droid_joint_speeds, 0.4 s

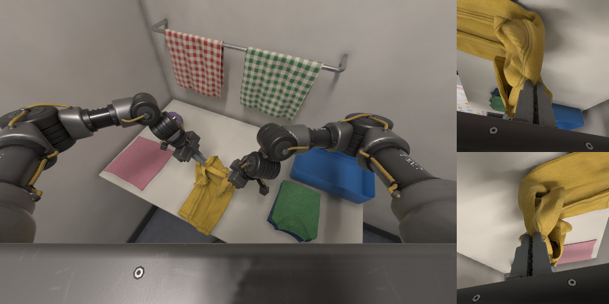R joints 67 19 -92 122 -68 -45 121, 414 -13 171, 30 39 -87, -84 54 -5, 3. L joints 72 33 -89 99 -59 3 44, 478 108 170, -10 -49 -87, 95 -29 5, 3. Torso joints 855. Base. Head 0 56. Camera 121 1 759, 56 0 -83, 0 -100 0

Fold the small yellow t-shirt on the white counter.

[-0.01, -0.15, -0.09, 0.10, -0.07, -0.06, -0.37, 0.99, 0.00, 0.14, -0.07, 0.22, 0.01, 0.02, -0.56, 0.98, 0.000, 0.000, 0.000, 0.000, 0.00, 0.00]
